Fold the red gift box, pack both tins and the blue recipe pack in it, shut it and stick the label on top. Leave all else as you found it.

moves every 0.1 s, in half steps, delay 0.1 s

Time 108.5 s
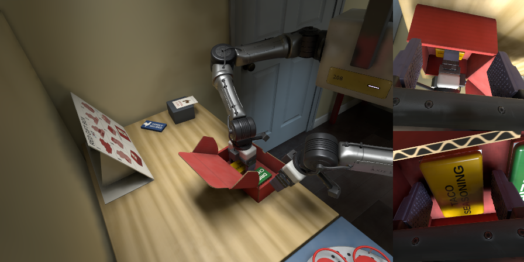C538 R526668409500600500558500419077e517591485 L553644372475590535419500442084e643599333

R500456500
R497416501
R493398507500502500500e498444522
R487406520500506500500e498446534
R473436549500516500500e495464558
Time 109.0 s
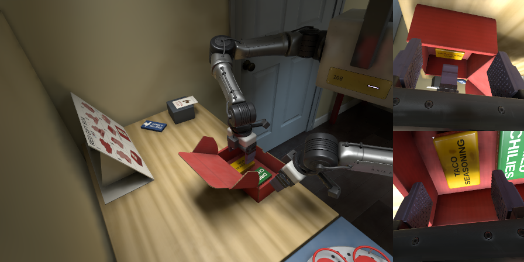C538 R525648411500600500556500417077e517580490 L553644372475590535419500442084e643599333

R456466576501524498500e494480583
R445486590501526498500
R441490588500528500500
R436494583500528500500
R430496577500528500500
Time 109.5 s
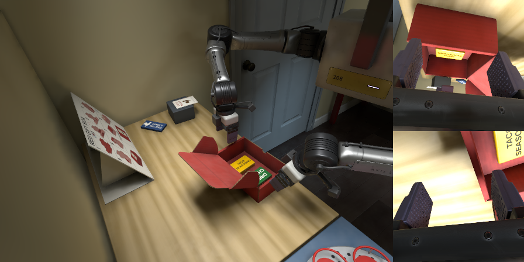C538 R510643433500600499535499406077e516579513 L553644372475590535419500442084e643599333

R423496572500528500500e507502561
R420496570502528501500e508502552
R415498566502528501500e507504542
R415500563500528500500e506504532
R414500560500528500500
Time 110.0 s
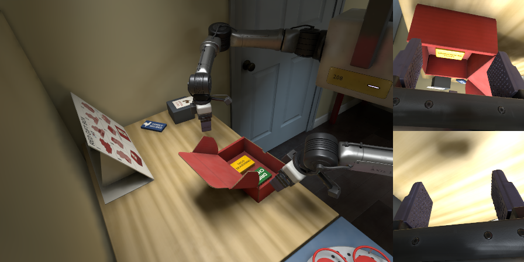C538 R489642451500600500510500401077e518580526 L553644372475590535419500442084e643598333

R413498562500528500500
R413498562500528500500
R413498562502528501500
R414498560502528501500e501502498
R414500560501528503500e496502488
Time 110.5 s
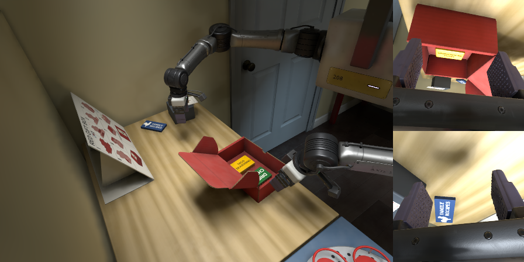C538 R463642469501600500481500402077e518582528 L553644372475590535419500442084e643599333

R414498560499526502500e494508482
R414498560500526500500e493510470
R415500558502528501500e491514457
R419500556502526501500e489518442
R448500536501516503500e491512457
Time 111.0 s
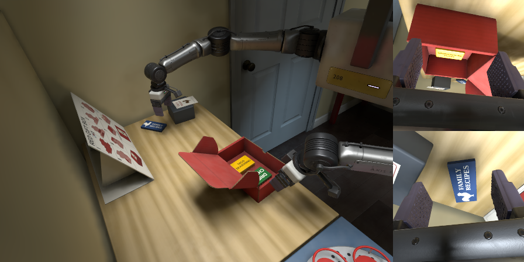C538 R443641484501600500460500408077e516585519 L553644372475590535419500442084e643599333

R479500511501506503500
hold
R501500498
hold
R501500503500500500500 L497500501 B500500502
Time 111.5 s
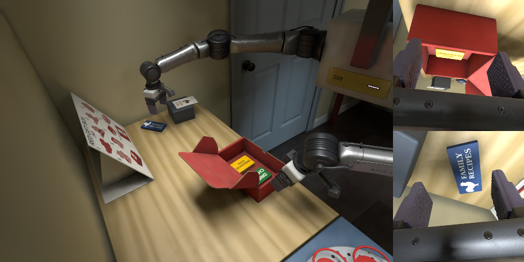C538 R441641485499600500458500409077e516585517 L553644372475590535419500442084e643599333

R501500510 L495500504500502500500 B500499504
R502500515500502500500 L494500506 B500498506
R504500524500504500500 L492500509500504500500 B499498508
R507500527500506500500 L488500512500504500500 B499498510
R510500534500506500500 L486502515500506500500 B500497513
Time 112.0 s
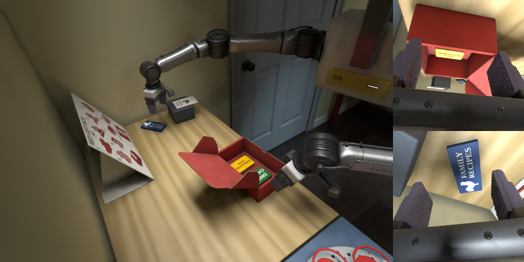C538 R441641486500600500457500409077e515585519 L553644372475590535419500442084e643599335

R508498537500506500500 L482500515500506500500 B499496515
R506498544500506500500 L480500518500506500500 B499495517
R512502549500508500500 L482502522500508500500 B499495519
R511500551500508500500 L477500519500508500500 B499495521
R512500554500508500500 L476498520500508500500 B499495522
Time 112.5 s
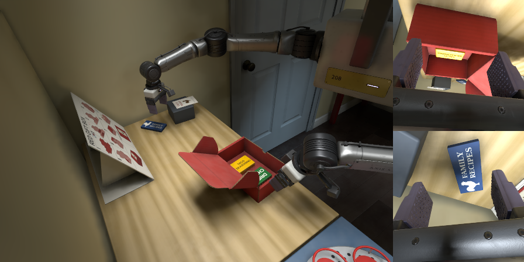C538 R441641485499600500458500409077e512585524 L553644372475590535419500442084e644600340

R512500557500510500500 L475500522500510500500 B498495523
R513500559500510500500 L474500524500510500500 B498494523
R514502562501510498500 L475502525500510500500 B498494524
R510498560500510500500 L472498523500510500500e468492518 B498494524
R511498558498508499500 L474498524500510500500e468490518 B498494524
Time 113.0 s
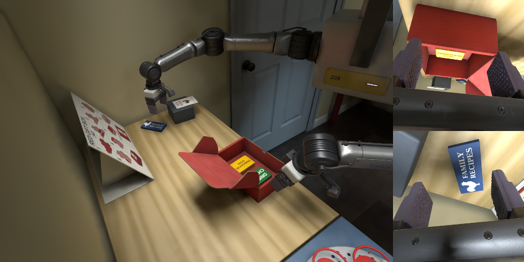C538 R441641485499600500457500410077e510585529 L553644372475590535418500442084e645600346

R511500558500508500500 L473500521500508500500e467500520 B498494523
R512500557500510500500 L473502521500508500500e470504519 B498495523
R512500554500510500500 L475500522500508500500 B498495522
R511502551500508500500 L477500519498508499500 B498495521
R509500547500508500500 L478500517500508500500 B498495520
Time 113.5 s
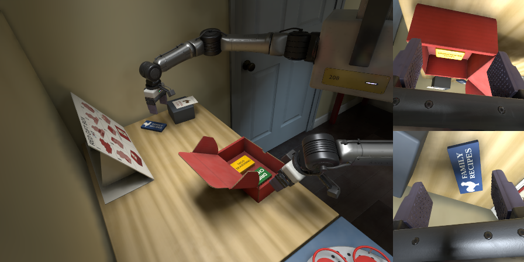C538 R441641485499600500458500409077e508587532 L553644372476591535419500442084e646600353

R505500545500508500500 L478500517500508500500 B498496518
R507500539500506500500 L482500515500506500500 B498496516
R507500535501504498500 L484500514500506500500 B498497514
R504500528501504498500 L487500511500504500500 B498497512
R504500521500504500500 L488500509500504500500 B499498509
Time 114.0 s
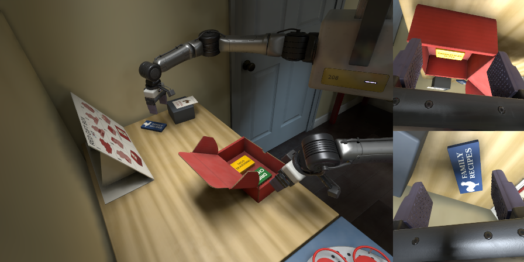C538 R441641485500600500458500409077e506588534 L553644372476591535419500442084e646600359

R502500515 L491500504 B500499507
R501500510 L495500504 B500499504
hold
R501500503500502500500
L499500502
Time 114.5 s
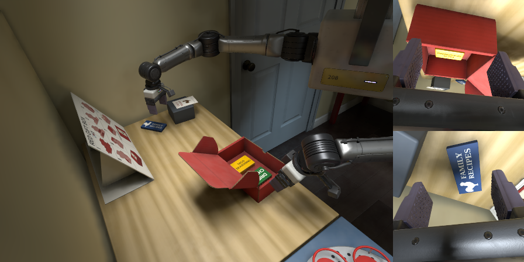C538 R441641485500600500458500409077e506589534 L553644372475591535419500442084e646600360

hold
hold
hold
R475538506500498500504
R453576511500496500500
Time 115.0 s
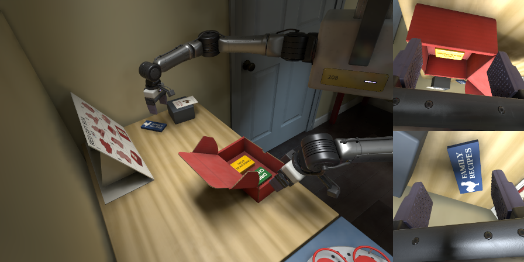C538 R439644486500600500458500409077e505589533 L553644372475591535419500442084e646600360

R446592512500496500500
R452590510500496500500
R467582508500496500500
R482570506
R492546502
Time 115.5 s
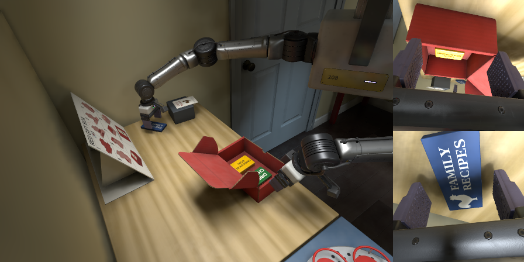C538 R429666488501600500461500408081e501595517 L553644372475591535419500442084e646600360

R497524501
hold
R500502500
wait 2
R500500500500500500474
hold
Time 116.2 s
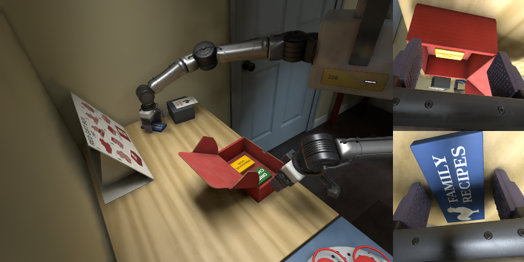C538 R428669488500600500461500408081e501596515 L553644372475591535419500442084e646600360

hold
hold
hold
hold
R500480500
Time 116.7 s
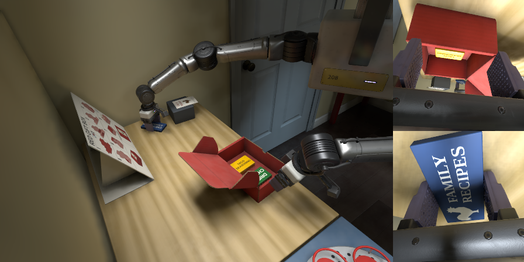C538 R428669488500600500461500408057e501596515 L553644372475591535419500442084e646600360

R500444500
R510420495500492500500
R528416482500482500500
R548432468500470500500
R567460456500458500500
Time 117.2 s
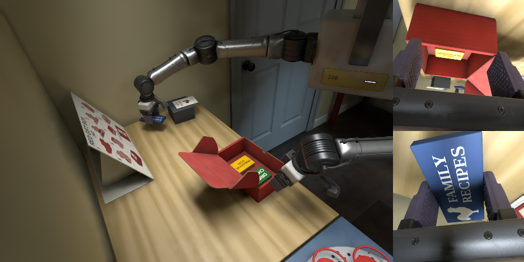C538 R434652485500600500472500404057e503590526 L553644372475591535419500442084e646600360

R578480449501450498500
R583488448501448498500
R582492447500448500500
R581494448498448499500
R582494447499448497500
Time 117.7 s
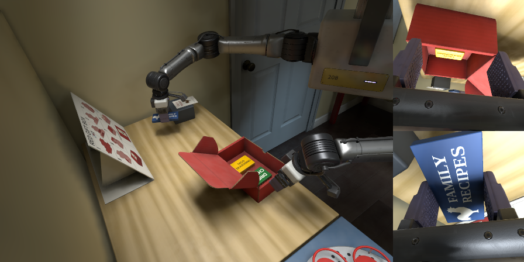C538 R455648471499600500519500402057e506590534 L553644372476591535419500442084e646600360

R581494448501448498500
R582492447501448498500
R583492448499448497500
R582492447498448499500
R581494448500448500500e493490481 Le501500498
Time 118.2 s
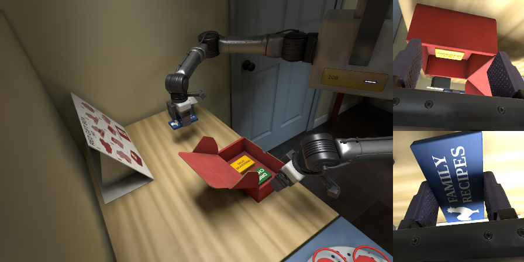C538 R474646459500600500558500419057e506590533 L553644372476591535419500442084e646600360

R581494448501448498500e491488473
R580490446499448497500e488488469
R579492447499448497500e488492462
R579492447500448500500e487490457
R577494444500448500500e486488447
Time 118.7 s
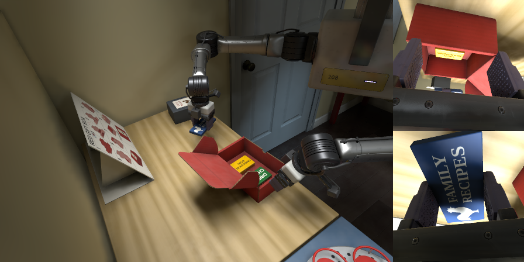C538 R496644445500600500589500455057e503587525 L553644372476591535419500442084e646600360

R571496441500448500500e485484440
R567498436500450500500
R565498432500450500500
R560502429499448497500
R556504424499448497500
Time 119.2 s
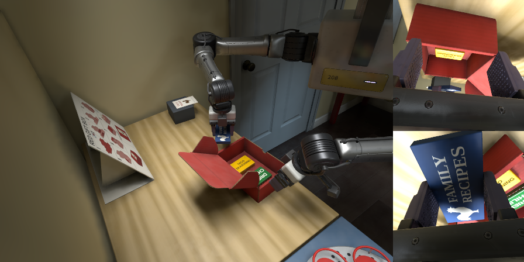C538 R514643428499600500600501501057e499583505 L553644372475591535419500442084e646600360

R552504422500448500500
R552504419500448500500
R550506418500450500500e509490405
R550506418498450499500e514488408
R539504437498460499500e515496425
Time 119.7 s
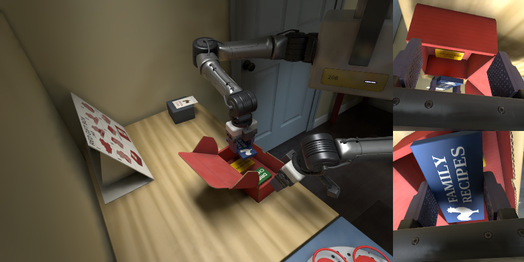C538 R528645407500600500588500547057e501581480 L553644372476591535419500442084e646600360

R519502469500480500500
hold
hold
hold
hold
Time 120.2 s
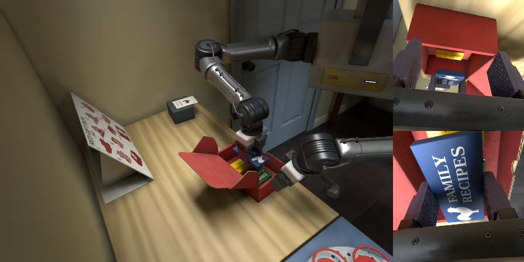C538 R532645401500600500581500559057e502581475 L553644372475591535419500442084e646600360

R503534499
R504568500500502500500
R506578501
R504564500
R500544500
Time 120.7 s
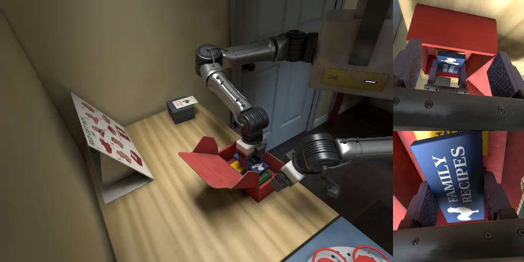C538 R533658401500600500582500558057e502588473 L553644372476591535419500442084e646600360

R497526501
R500514500
R500508500
R500504500
hold
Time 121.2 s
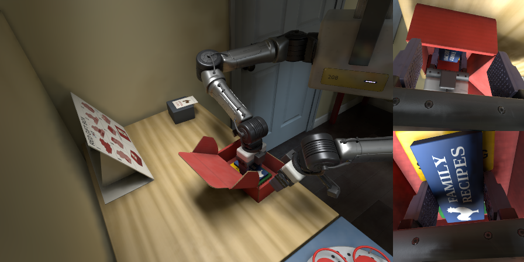C538 R533663401500600500582500558057e503591472 L553644372475591535419500442084e646600360

hold
R500500500500500500519
hold
hold
hold
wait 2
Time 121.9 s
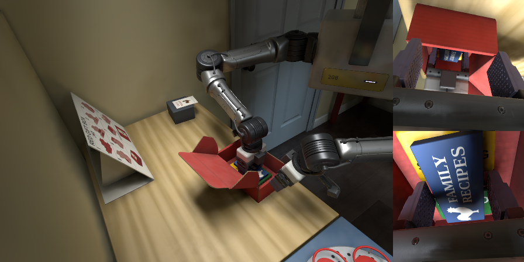C538 R533663401500600500582500558076e503591472 L553644372475591535419500442084e646600360

hold
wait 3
R500496500e499488497 L500496500
R500486500e501478498 L500484500e500484500
R500468500e500466500 L500468500e500468500
R498454499e499456502 L500454500e500456500
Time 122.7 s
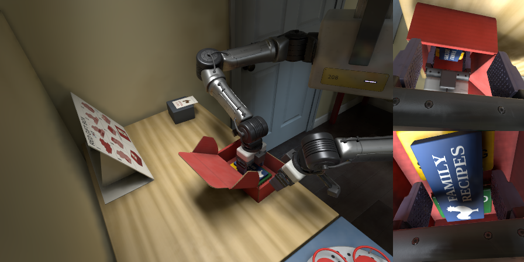C538 R533660401500600500582500558076e503586472 L553640372475591535419500442084e646597360

R498446499e499450502 L500446500e500450500
R500446500e499450502 L500446500e500448500
R500450500e499452502 L500450500e500452500
R500454500e500454500 L500454500e500454500
R500456500e500456500 L500458500e500456500
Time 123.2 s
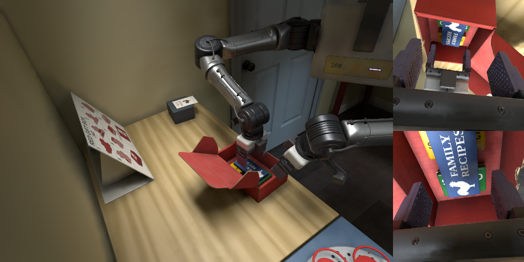C538 R533647401500600500582500558076e502573472 L553627372475591535419500442084e646584360

R500462500e500460500 L500464500e500460500
R500474500e501466498 L500474500e499468502
hold
hold
hold
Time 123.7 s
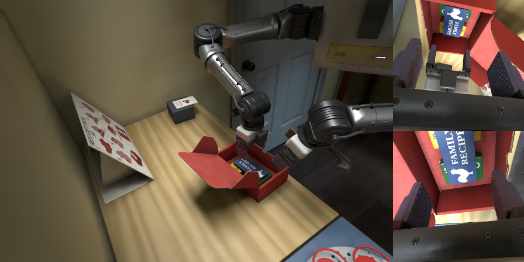C538 R532641401500600500582500558076e503567472 L553621372476591535419500442084e646577360

hold
hold
hold
R501500498 L501500498 B500501499
R503500495500498500500 L504500498500498500500 B500501496
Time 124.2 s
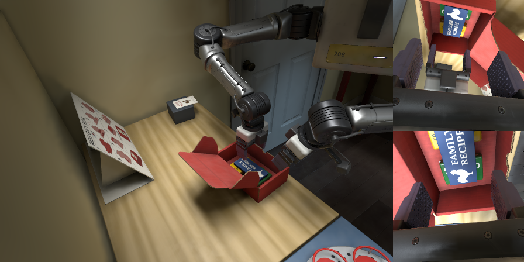C538 R533641401500600500582500558076e503567472 L553621372475591535419500442084e646577360

R505500491 L508500495 B501502494
R505500491500496500500 L509500494500496500500 B502502492
R506498490500496500500 L511498493500496500500 B502503490
R507498488500496500500 L513498489500496500500 B501504488
R511500486500494500500 L516500489500494500500 B502505486
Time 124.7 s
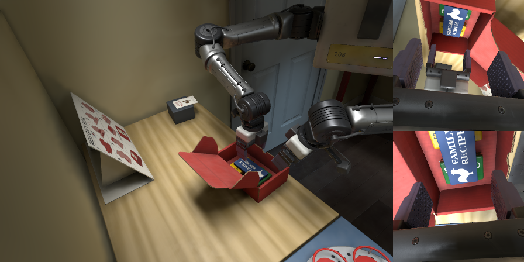C538 R533640401500600500582500558076e504567473 L553621372476591535419500442084e646577357

R512502484500494500500 L518502490500494500500 B503505485
R510498480500494500500 L518500485500494500500 B503505483
R513500482500492500500 L521500485500492500500 B503506481
R514500481500490500500 L523500486500492500500 B503507480
R515500476500492500500 L524498484500492500500 B503507479
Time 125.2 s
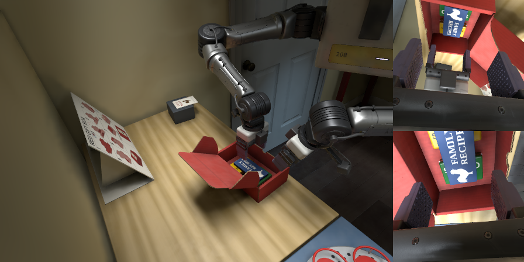C538 R533641401500600500581500558076e507568474 L553621372475591535419500442084e646578350

R516500474500492500500 L523498481500490500500 B503507478
R515500476500490500500 L522500483500490500500 B503507476
R515500476500490500500 L525502482500490500500e529494483 B503508476
R516500474500490500500 L525500482500490500500 B503509476
R517500473500490500500 L527498479500490500500 B503509476
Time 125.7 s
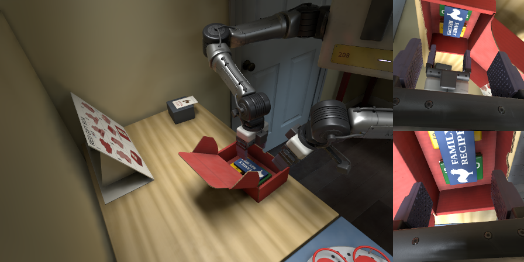C538 R533641401500600500581500558076e512568475 L553621372475591534419500441084e645577343

R516500474500490500500 L526500481500490500500 B503508475
R513500475500490500500e508494472 L523500481500490500500 B503508475
R513500475500490500500 L522500483500492500500 B503508476
R514498473500490500500 L523500481500492500500 B502508477
R513498475500492500500 L521498480500490500500 B502508478
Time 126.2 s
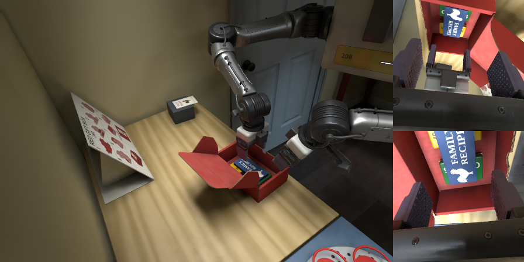C538 R533640401500600500581500558076e517568476 L553621372475591534419500441084e644577335

R512500477500492500500 L522500483500492500500 B502508478
R509500477500492500500 L518500483500492500500e522492487 B501507479
R511500478500492500500 L517500484500492500500 B501506481
R509502482500494500500 L516500486500492500500 B502506483
R507500481500494500500 L516502486500494500500 B501506484
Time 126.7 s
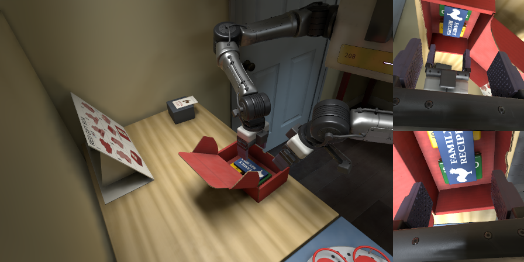C538 R533641401500600500582500558076e521569477 L553621371475591534419500441084e642576329

R509500482500494500500 L513500487500494500500 B500505486
R507502488500494500500 L512502491501496498500 B501504487
R502500489 L508500491500496500500 B501504489
R500496488499498502500 L505498491 B500503492
R507500493500498500500 L508500495500498500500 B500502494
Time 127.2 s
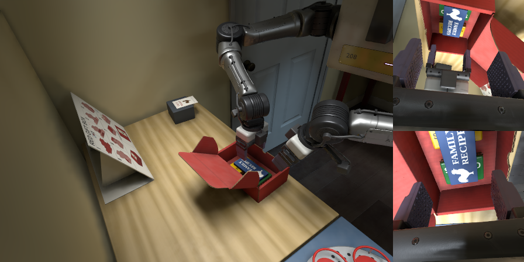C538 R533641401500600500582500558076e524569478 L553621371475591534419500442084e641576326

R504502498500498500500 L504500498 B500501496
R498500499
L501500498
hold
hold
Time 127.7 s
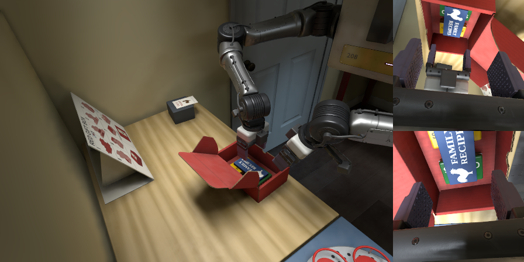C538 R533641401500600500582500558076e525569478 L553621372475591534419500442084e640576326

hold
R464478485497500505500 L498526503
R428456472491500511500 L495552509
R410442466490500513500 L493564512
R412444467492500514500 L493562512500502500500
R416446465492502514500e506472483 L494564510
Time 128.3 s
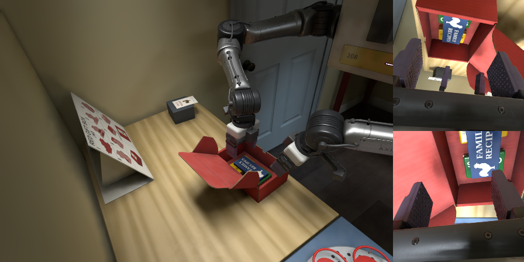C538 R516630395492599494581510558076e525565477 L552633374476591535418500442084e639583328

R415448462490502513500 L495564509
R412454460491500511500 L494558510
R413464454493500512500 L494554510
R413474447494500510500 L493550507e490520513
R418484446496500507500 L496544507
